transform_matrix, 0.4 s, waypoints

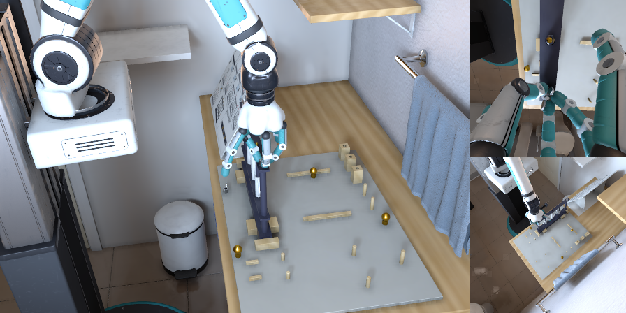R 433 -70 993, 0 0 -100, 54 -84 0, 10, tips 0 -13 146, 89 -29 145, 8 9 145, -7 12 146, -89 -29 145. Camera 198 -989 1635, 15 82 -55, 97 -22 -6
matrix: 0.841 0.541 0.003 0.433 0.541 -0.841 -0.002 -0.070 0.001 0.003 -1.000 0.993; gripper: 0.010; thumb: 0.000 -0.013 0.146; index: 0.089 -0.029 0.145; middle: 0.008 0.009 0.145; ring: -0.007 0.012 0.146; little: -0.089 -0.029 0.145

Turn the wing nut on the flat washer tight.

matrix: 0.965 -0.261 0.000 0.432 -0.261 -0.965 0.003 -0.071 -0.001 -0.003 -1.000 0.993; gripper: 0.000; thumb: 0.002 0.001 0.138; index: 0.090 -0.029 0.145; middle: 0.002 0.000 0.139; ring: -0.006 0.004 0.141; little: -0.090 -0.029 0.145
